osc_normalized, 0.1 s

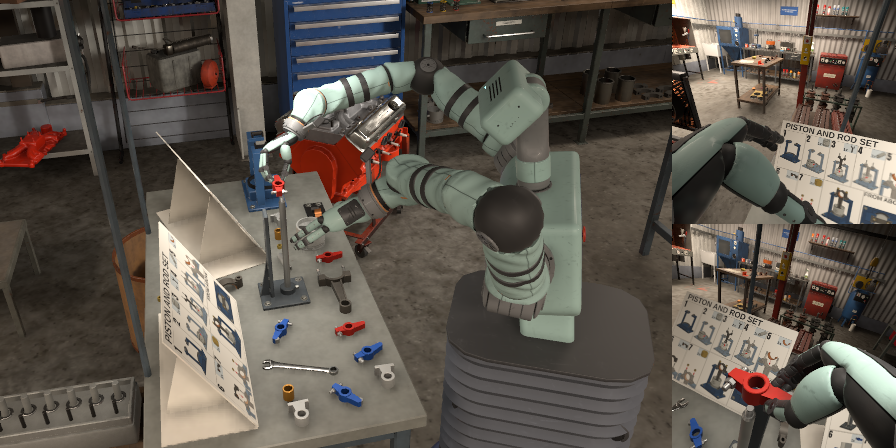R 625 -78 321, -19 49 -85, 88 47 8, 10, tips 13 28 104, 19 50 105, 6 49 105. L 431 232 404, 66 -33 -67, -42 -91 3, 81, tips 13 10 103, 18 -89 104, 3 -90 105. Base. Camera 88 1233 1074, 24 -81 -53, -96 -28 -2

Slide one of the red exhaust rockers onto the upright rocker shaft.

[-0.004, -0.001, -0.015, 0.003, 0.016, 0.035, 1.00, 0.000, 0.000, 0.000, 0.000, 0.000, 0.000, 0.000, 0.000, 0.000, 0.000, 0.000, 0.000, 0.000, 0.000, 0.000, -1.00, 0.000, 0.000, 0.000, 0.000, 0.000, 0.000, 0.000, 0.000, 0.000, 0.000, 0.000, 0.000]
